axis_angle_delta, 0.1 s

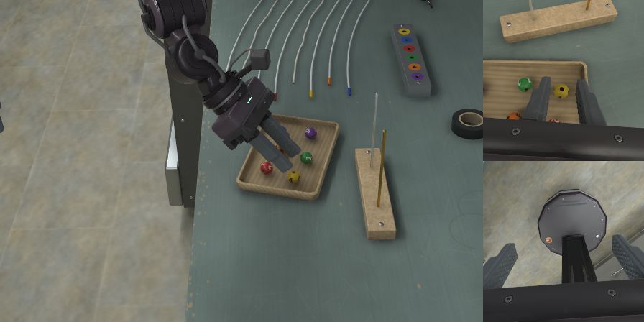R 304 41 310, 0 0 -100, 0 -100 0, 110. L 399 501 53, 66 24 -71, 34 -94 0, 29. Camera 994 -236 817, -53 57 -63, 75 66 -4

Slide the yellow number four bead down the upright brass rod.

right position: 0.1 0.1 0.0
left position: 0.6 0.2 -2.3; rotation: -0.26 0.34 0.90 0.1
